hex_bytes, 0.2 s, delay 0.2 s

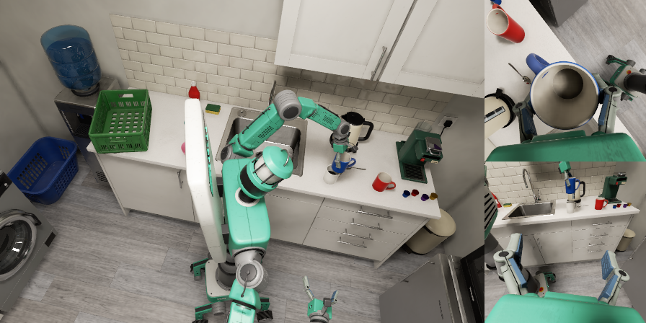R 373 1226 389, 24 23 94, 91 28 -30, 116. L 591 1229 1019, 29 93 -23, -62 0 -79, 82. Base. Camera 1467, 4 78 63, 100 -5 0

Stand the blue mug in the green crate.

8057F780C8008008000007F47F77FE8008008006116248B795B
